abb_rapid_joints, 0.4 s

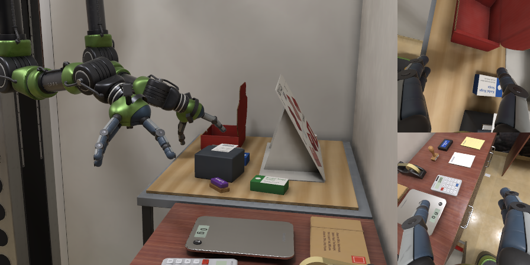R joints 22 -7 106 13 -40 104, 542 -458 197, 38 -66 -64, -87 -50 0, 126, tips 0 -75 146, 12 74 147, -12 74 147. L joints -32 -2 86 -66 -67 -130, 491 174 92, 17 60 -78, 95 11 29, 126, tips 0 73 145, 12 -72 147, -12 -72 147. Torso joints 818. Base. Camera 952 -1314 468, -29 93 -23, 95 30 0
T_ROB_R: MoveAbsJ [21.8,-6.9,106.4,12.9,-40.2,103.7], vmax, fine, tool0;
T_ROB_R: g_MoveTo 126.1;
T_ROB_R: Set_thumb [0.0,-74.9,145.6];
T_ROB_R: Set_index [11.5,73.6,146.7];
T_ROB_R: Set_middle [-11.5,73.6,146.7];
T_ROB_L: MoveAbsJ [-32.0,-2.4,85.8,-66.5,-67.0,-130.1], vmax, fine, tool0;
T_ROB_L: g_MoveTo 126.1;
T_ROB_L: Set_thumb [0.0,72.8,145.3];
T_ROB_L: Set_index [11.5,-71.5,147.0];
T_ROB_L: Set_middle [-11.5,-71.5,147.0];
Set_torso [818.1];
Set_base [0.0,0.0,0.0];

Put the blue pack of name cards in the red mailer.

T_ROB_R: MoveAbsJ [22.0,-7.4,107.1,13.2,-40.2,103.5], vmax, fine, tool0;
T_ROB_L: MoveAbsJ [-32.3,-2.9,86.5,-66.6,-67.3,-130.1], vmax, fine, tool0;
T_ROB_L: Set_thumb [0.0,73.0,145.8];
T_ROB_L: Set_index [11.5,-72.0,147.1];
T_ROB_L: Set_middle [-11.5,-72.0,147.1];
Set_base [34.1,5.6,-5.7];
